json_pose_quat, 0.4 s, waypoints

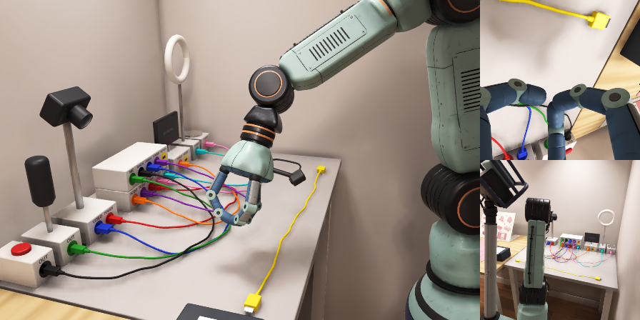R 379 231 85, 17 48 -86, 28 81 51, 8, tips 0 -24 131, 5 -2 131, -5 -2 131. Base. Camera 149 843 446, 30 -89 -35, -95 -32 -2
{"arm": {"position": [0.379, 0.231, 0.085], "rotation": [0.046, 0.160, 0.951, 0.261], "gripper": 0.008, "thumb": [0.000, -0.024, 0.131], "index": [0.005, -0.002, 0.131], "middle": [-0.005, -0.002, 0.131]}, "base": [0.000, 0.000, 0.000]}

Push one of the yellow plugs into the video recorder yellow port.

{"arm": {"position": [0.321, 0.294, 0.057], "rotation": [0.003, 0.015, 0.960, 0.281], "gripper": 0.003, "thumb": [0.000, -0.013, 0.132], "index": [0.007, 0.002, 0.132], "middle": [-0.006, 0.002, 0.133]}}
